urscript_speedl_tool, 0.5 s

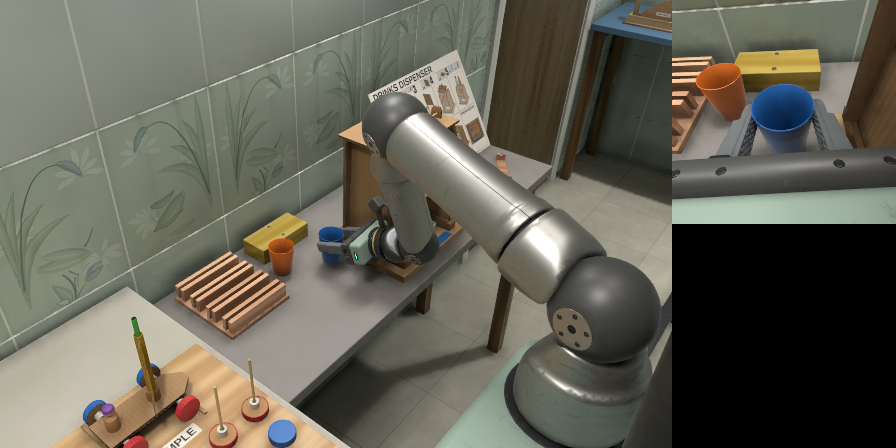R -12 811 1087, -77 34 54, 57 0 82, 52. Base. Camera 881, 0 58 82, 100 0 0

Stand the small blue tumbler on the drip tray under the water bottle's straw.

speedl(in_tool([0.006, -0.012, -0.155, 0.02, -0.01, -0.01]), a=5)
rq_move(140)
set_base([0.000, 0.000, 0.000])
